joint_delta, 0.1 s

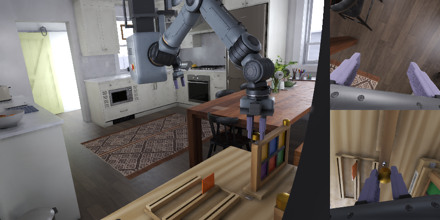R joints -19 132 -68 89 3 41 -116, 178 -770 233, 0 0 -100, 68 -73 0, 25. L joints -15 105 6 131 -66 5 -97, 347 388 219, 10 -9 -99, -79 -61 -2, 94. Torso joints 598. Base. Camera -281 -1336 520, 26 93 -26, 95 -29 -8

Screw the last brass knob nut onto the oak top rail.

R499501502502499499502475 B500500500
